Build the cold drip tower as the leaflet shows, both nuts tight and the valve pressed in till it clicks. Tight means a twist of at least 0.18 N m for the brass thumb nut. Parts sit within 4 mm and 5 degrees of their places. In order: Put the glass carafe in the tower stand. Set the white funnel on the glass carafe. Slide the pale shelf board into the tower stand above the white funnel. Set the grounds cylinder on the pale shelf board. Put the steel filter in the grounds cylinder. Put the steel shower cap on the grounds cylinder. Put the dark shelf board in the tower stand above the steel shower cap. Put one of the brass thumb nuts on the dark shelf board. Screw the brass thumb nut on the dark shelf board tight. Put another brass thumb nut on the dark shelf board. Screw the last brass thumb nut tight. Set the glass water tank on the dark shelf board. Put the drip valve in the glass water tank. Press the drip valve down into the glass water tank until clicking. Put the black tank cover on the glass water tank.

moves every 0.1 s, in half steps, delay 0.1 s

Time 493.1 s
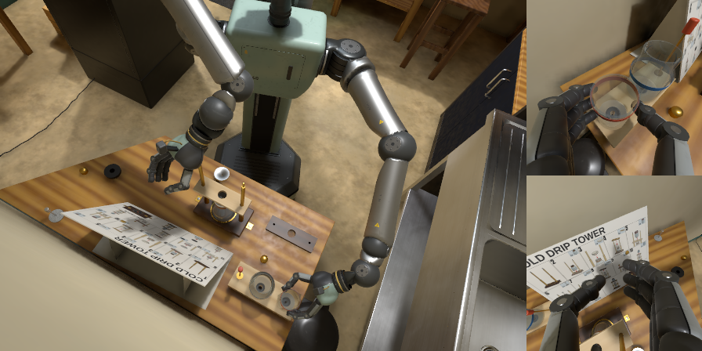C564 R454683328443569456437497578025t500478645i523521647m500521647r477521647e458600414 L543742263420555476471500596052t500535645i523468646m500465646r477467647e612674357

L501440511500492500500
L508432526498486499500
L513432547500480500500
L513436572500476500500
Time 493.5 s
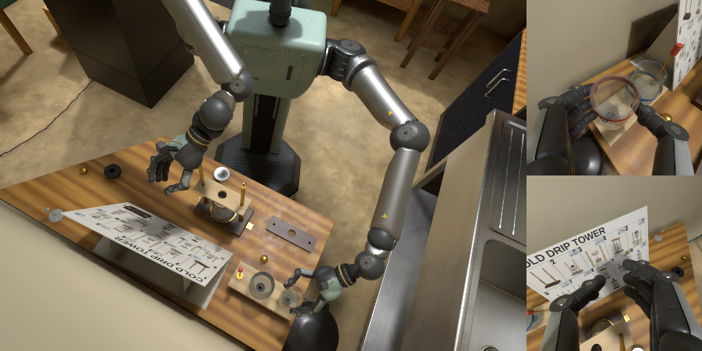C564 R454684328443569456437497578025t500478645i523521647m500521647r477521647e458600414 L543732266421554471465500594052t500535645i523468646m500465646r477467647e618663360

L508444592500474500500e587444566
L494454602502476501500e588482564
L480458605500478500500e571494556
L467466603501480498500e549498542
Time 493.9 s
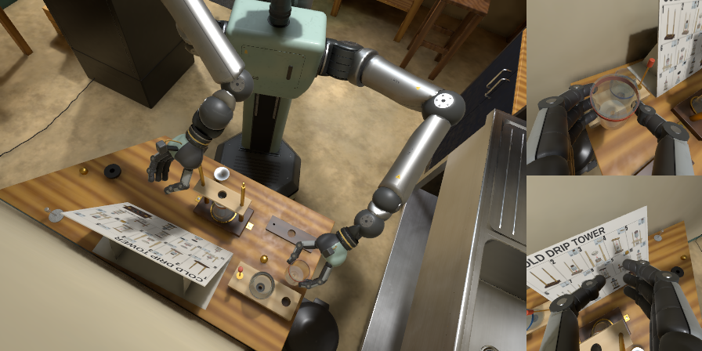C564 R454683328443569456437497578025t500478645i523521647m500521647r477521647e458600414 L545720283428554456448500585052t500535645i523468647m500465646r477467647e638650374

L457470601501482498500e531502528
L452472602500482500500e513492517
L452472602502480501500e497476508
L453472600502480501500e482464498
